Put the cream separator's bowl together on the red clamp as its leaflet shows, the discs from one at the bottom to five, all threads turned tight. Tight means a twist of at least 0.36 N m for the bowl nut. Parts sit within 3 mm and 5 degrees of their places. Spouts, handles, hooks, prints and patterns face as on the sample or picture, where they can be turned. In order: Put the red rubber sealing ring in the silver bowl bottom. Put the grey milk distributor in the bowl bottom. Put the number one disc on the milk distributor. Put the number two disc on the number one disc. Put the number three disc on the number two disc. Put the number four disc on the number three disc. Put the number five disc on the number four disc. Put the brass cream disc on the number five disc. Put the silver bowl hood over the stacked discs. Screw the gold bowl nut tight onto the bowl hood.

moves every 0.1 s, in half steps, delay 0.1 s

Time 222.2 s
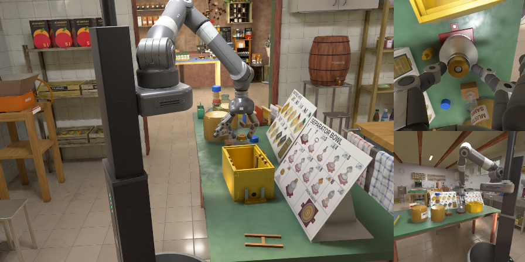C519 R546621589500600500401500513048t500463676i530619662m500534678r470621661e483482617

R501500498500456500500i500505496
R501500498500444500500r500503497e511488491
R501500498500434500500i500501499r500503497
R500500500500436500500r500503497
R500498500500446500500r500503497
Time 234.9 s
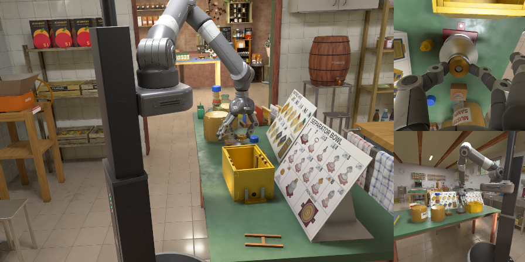C519 R547621589499600500400499494034t500469676i530601673m500527678r470603673e485480616

hold
hold
hold
Rt500517495m500476491r500503498
Rt500502500i500501500m500497500r500501500
R500500500500500500500t500499500m500501500
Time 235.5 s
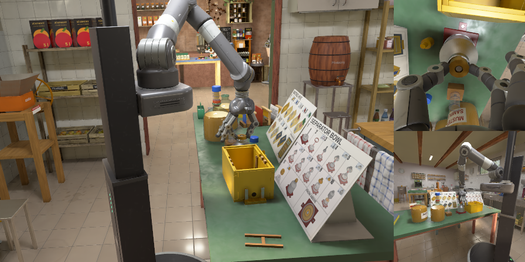C519 R547622589499600500401499485034t500469676i530595676m500527678r470603673e486479615

Rt500498500m500502500
Rt500497500m500503500r500500501
Rt500495500i500506496m500506500r500505497
Rt500495500i500515491m500506500r500513491
Rt500498500i500517490m500504500r500513490
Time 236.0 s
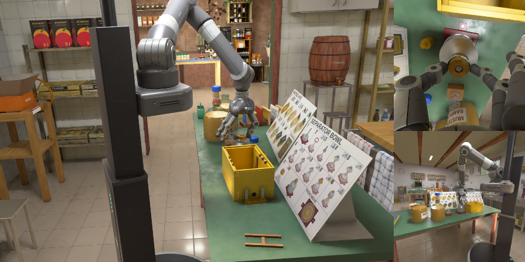C519 R547622589499600500401499485043t500465676i530597676m500531678r470605673e486479615

Ri500516489r500508494
Ri500514489r500505496
R500498500500494500500i500511492r500512490
R498498499500482500500
R499498497500470500500i500503497
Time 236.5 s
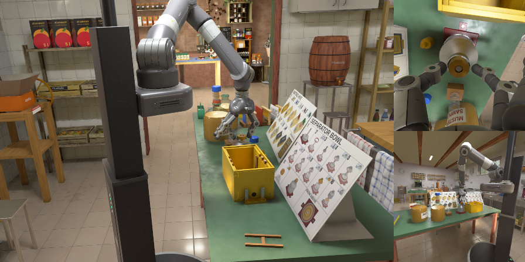C519 R547621589499600500402499481049t500463676i530623658m500535678r470618663e486478614

R501498498500464500500i500501499
R500498500500462500500r500504496
R500500500500462500500
R500500500500470500500
R500500500500486500500r500504496
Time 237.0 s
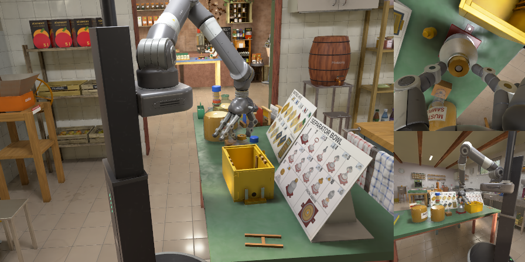C519 R547621589500600500413500451049t500463676i530625657m500535678r470622659e488476612

hold
hold
Rt500506500m500494500r500503497
hold
Rt500506500
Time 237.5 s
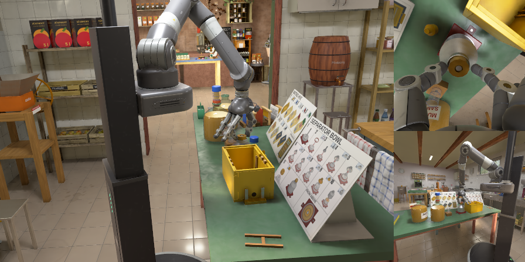C519 R547621589500600500416500446042t500466676i530625657m500531678r470621660e489475612

Rt500501500m500494500
Rm500494500
Rt500510497i500497502m500486496r500502498
Rt500522493i500493506m500471488r500499501
Rt500531488i500493506m500459480r500495504
R500498500500508500500i500492506r500493505
R500498500500524500500t500530488i500492506m500458480r500492506
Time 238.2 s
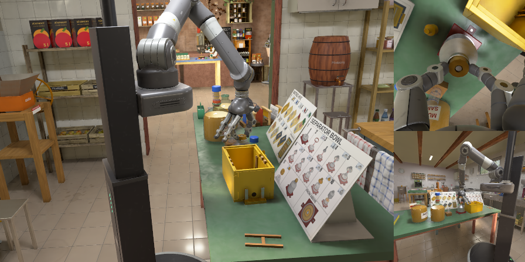C519 R547621589499600500416499447035t500469676i530618662m500527678r470617664e489475612

R500498500500530500500i500492506r500492505
R499498497i500492505r500492505
Ri500492505m500459480r500493504
Ri500492505r500492504
Ri500492505r500493504
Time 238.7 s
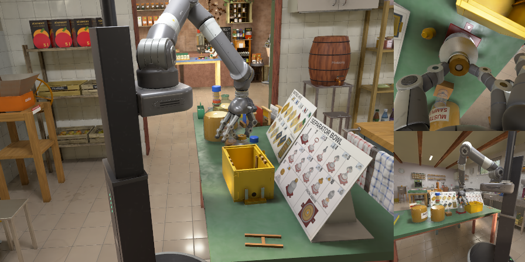C519 R546621590499600500409499459034t500469676i530606670m500526678r470605671e488477613

R502498494501508498500i500492504r500493503
R502498494501520498500r500494503
R502498494500524500500
Ri500497501r500497501
R501500498500496500500
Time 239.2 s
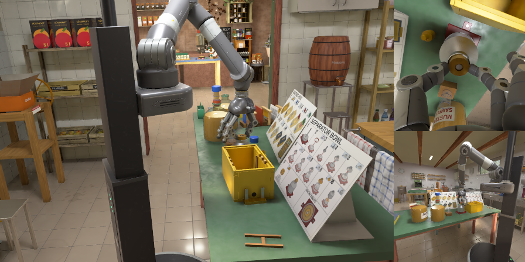C519 R546621590499600500405499469034t500469675i530597675m500526678r470596676e487477613

hold
hold
hold
hold
Rt500521493m500470488
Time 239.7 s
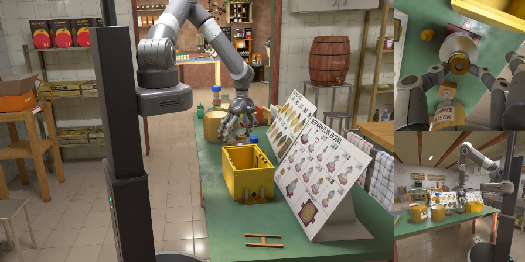C519 R546621590499600500406499466034t500470675i530595676m500526678r470594676e487477613

Rt500506499m500491498
Rt500499500m500501500
Rt500498500m500502500
R499500497t500497500m500502500
Rt500496500i500502499m500504500r500502499
Rt500486500i500515492m500514500r500515492
Rt500481500i500520489m500518500r500520489
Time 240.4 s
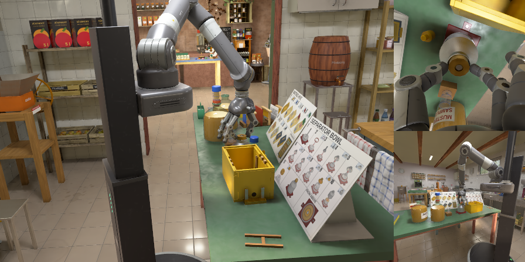C519 R547621590499600500406499467048t500463676i530599674m500534678r470598674e487477613

Rt500486500i500520488r500517490
Rt500493500i500514490r500514490
Ri500510492r500511491
Rr500509493
R500496500i500504496
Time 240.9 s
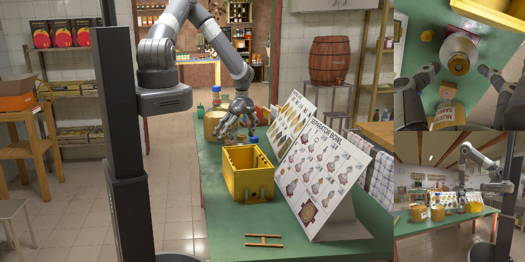C519 R546621590499600500406499467075t500450676i530621660m500548678r470620660e487477613

R500478500
R500456500
R500434500i500501499
R499422497
R499420497
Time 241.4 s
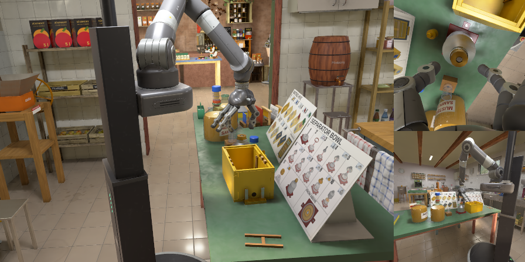C519 R547610590499600501406500467075t500450676i530624657m500548678r470624657e483470610

R501424498
R500442500
R500462500
R503482499
hold
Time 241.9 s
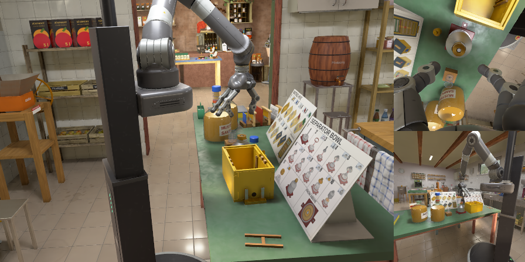C519 R547594590499600501406500467075t500450676i530624657m500548678r470624657e474459602

hold
hold
hold
hold
hold
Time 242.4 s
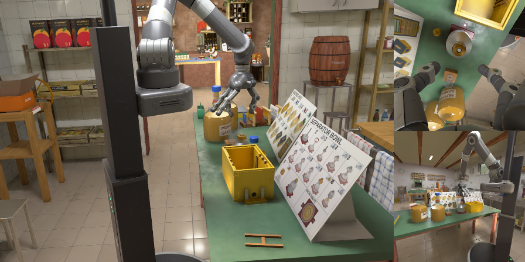C519 R547594590499600500406499467075t500450676i530624657m500548678r470624657e474459602

hold
hold
hold
hold
hold
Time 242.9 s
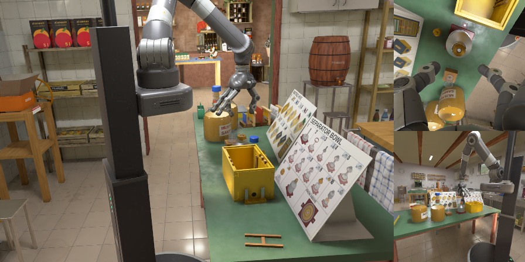C519 R547594590499600500406499467075t500450676i530624657m500548678r470624657e474459602

done
